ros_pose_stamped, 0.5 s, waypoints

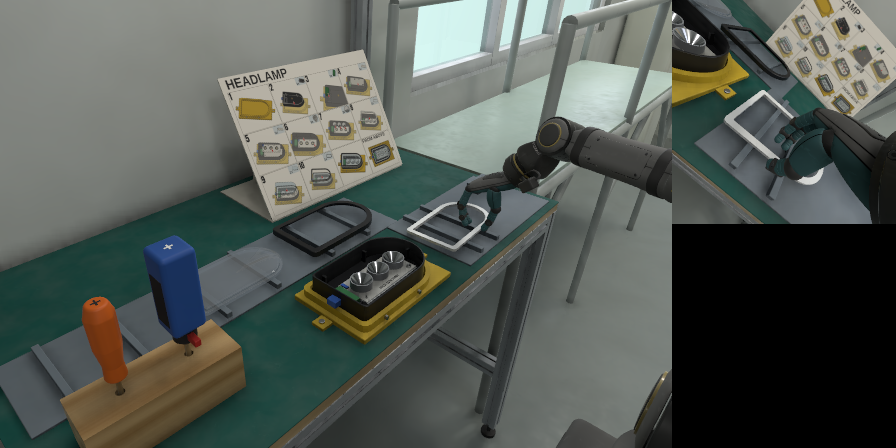R 472 -348 36, 0 10 -99, 100 4 0, 23, tips 12 22 104, 20 57 105, 5 57 105. Base. Camera 115 421 507, 59 -63 -51, -73 -69 1
pose: {position: {x: 0.4716, y: -0.3477, z: 0.0358}, orientation: {x: -0.693, y: -0.719, z: -0.037, w: 0.037}}
gripper: {position: 0.0227}
thumb: {thumb_x: 0.0123, thumb_y: 0.0219, thumb_z: 0.1044}
index: {index_x: 0.0201, index_y: 0.0572, index_z: 0.1052}
middle: {middle_x: 0.0050, middle_y: 0.0573, middle_z: 0.1052}
base: {forward: 0.0000, left: 0.0000, turn_left: 0.000}

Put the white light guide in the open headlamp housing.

pose: {position: {x: 0.4715, y: -0.3466, z: 0.0181}, orientation: {x: -0.693, y: -0.719, z: -0.037, w: 0.037}}
gripper: {position: 0.0231}
thumb: {thumb_x: 0.0125, thumb_y: 0.0211, thumb_z: 0.1045}
base: {forward: -0.0001, left: -0.0003, turn_left: 0.000}
